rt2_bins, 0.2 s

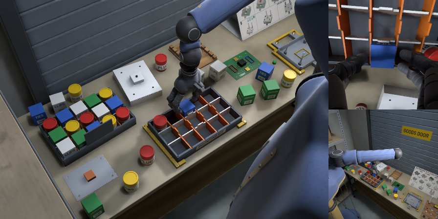R 540 -399 89, 1 1 -100, 38 92 1, 65, tips 0 -45 176, 15 43 178, -15 43 178. Base. Camera 125 452 1268, 32 -52 -79, -85 -52 0

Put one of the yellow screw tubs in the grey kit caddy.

0 137 132 143 127 127 135 149 128 128 128 128 127 128 128 127 128 128 128 128
